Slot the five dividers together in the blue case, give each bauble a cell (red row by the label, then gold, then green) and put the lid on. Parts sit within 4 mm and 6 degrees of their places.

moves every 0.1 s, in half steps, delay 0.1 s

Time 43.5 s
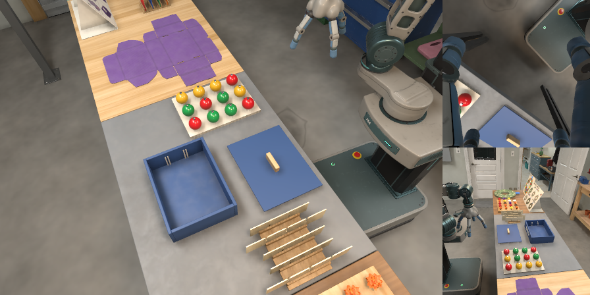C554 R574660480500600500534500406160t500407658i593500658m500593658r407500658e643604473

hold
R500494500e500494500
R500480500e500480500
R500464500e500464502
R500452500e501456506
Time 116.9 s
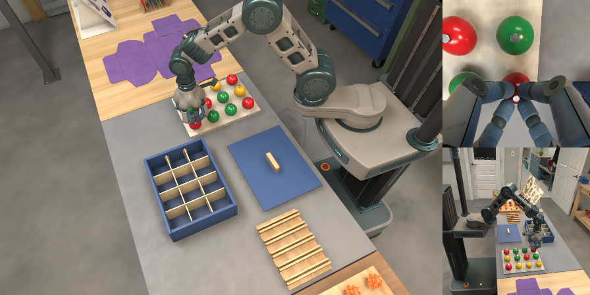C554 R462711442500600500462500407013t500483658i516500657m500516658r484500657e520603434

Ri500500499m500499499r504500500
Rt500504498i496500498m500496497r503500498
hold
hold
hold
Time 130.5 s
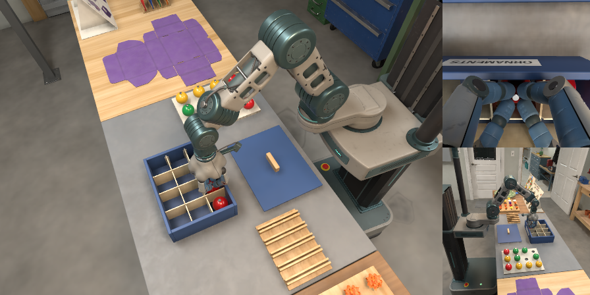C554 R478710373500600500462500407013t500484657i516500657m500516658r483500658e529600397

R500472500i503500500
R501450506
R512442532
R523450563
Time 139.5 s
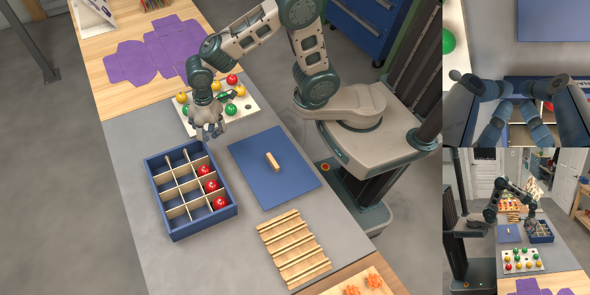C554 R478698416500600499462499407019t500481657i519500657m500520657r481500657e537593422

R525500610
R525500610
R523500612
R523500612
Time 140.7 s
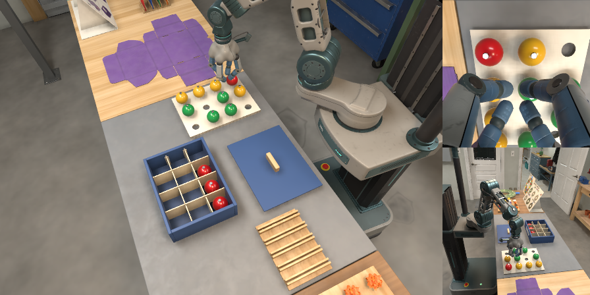C554 R494700486500600499462499407019t500481657i519500657m500520657r481500657e546593456

R515510562
R506504531
R503502510
hold
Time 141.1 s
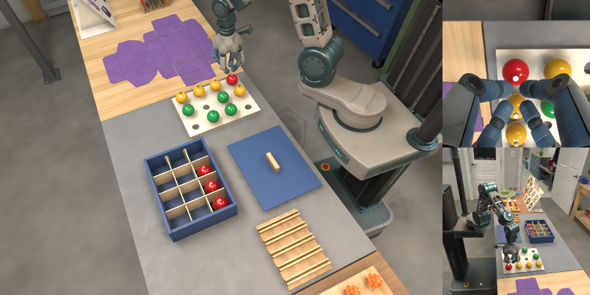C554 R496701498500600499462499407019t500481657i519500657m500520657r481500657e546595464

hold
R510518503
R517538506
R515546508
R506540503
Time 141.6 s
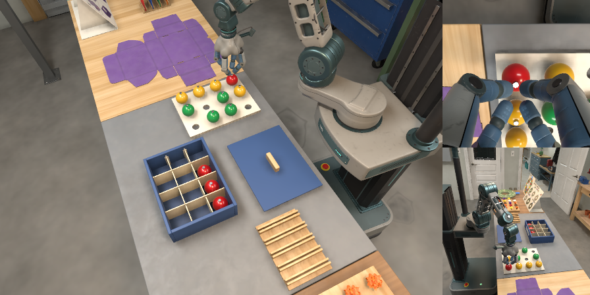C554 R498705498500600500462500407019t500481657i519500657m500520657r481500657e545596466

R500522500
hold
R500500500
hold
Rt500504500i496500500m500495500r505500500
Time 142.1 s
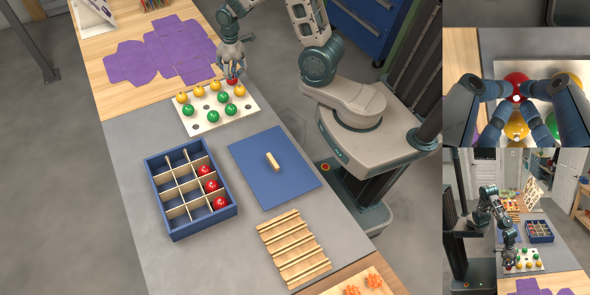C554 R499711499500600500462500407019t500481657i519500657m500520657r481500657e543598468

hold
Rt500504500i496500500m500495500
Rt500504500i496500500m500495500r505500500
Rt500500501i496500500m500497500r505500500
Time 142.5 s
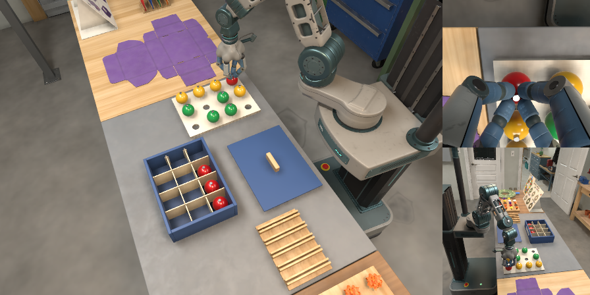C554 R499711499500600500462500407012t500485657i515500657m500515658r485500657e543598468

Rt500499500i498500500m500500499r501500500
R502502500t500502498i497500498m500496497r504500497
Rt500502499m500496498
Rr504500498
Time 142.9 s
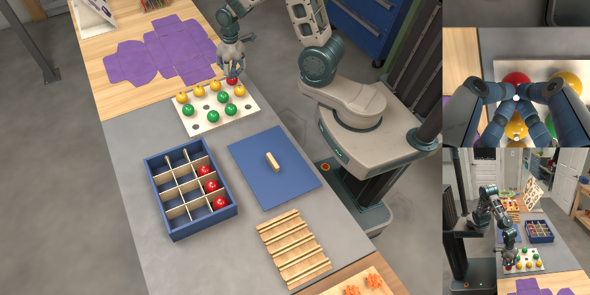C554 R499711499500600500462500407008t500486657i514500657m500513657r486500658e543597468

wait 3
R500500500
hold
R500498500
R500492500
R500472500r502500499
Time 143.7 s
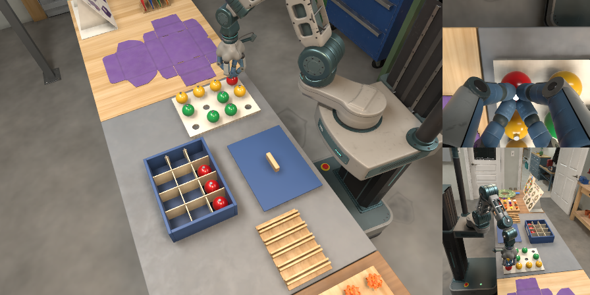C554 R499710499500600500462500407007t500486657i513500657m500513657r487500657e543597468

R500448498
R497424488
R491414473
R478430445
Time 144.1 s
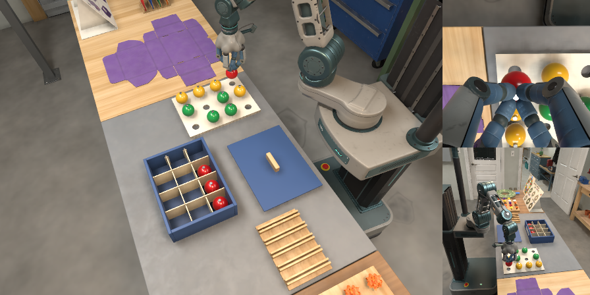C554 R499698497500600500462500407007t500486657i513500657m500513657r487500657e548594464

R471454420t500501499
R467478403
R466494401
R464500401
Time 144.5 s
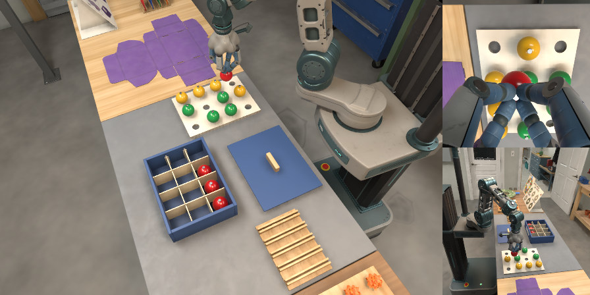C554 R493689480500600500462500407007t500486657i513500657m500513657r487500657e551592453

R464500399
R466500399
R466500399t500501500
R466500401
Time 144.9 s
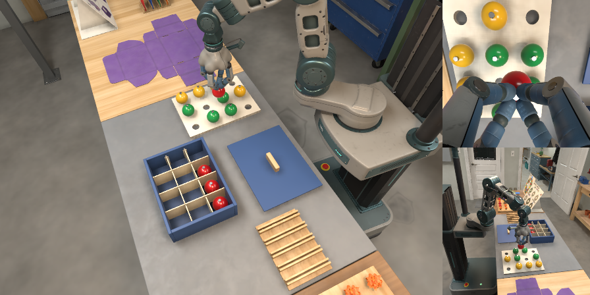C554 R485689459500600500462500407007t500486657i513500657m500513657r487500657e548591444

R466500401
R466500401
R466500401
R466500399
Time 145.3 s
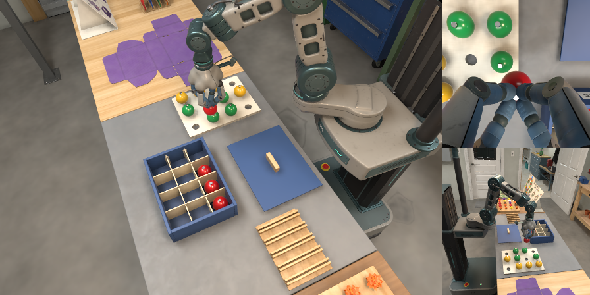C554 R477689438500600500462500407007t500486657i513500657m500513657r487500657e543592435

R466500401
R465500403
R467502405
R470518412
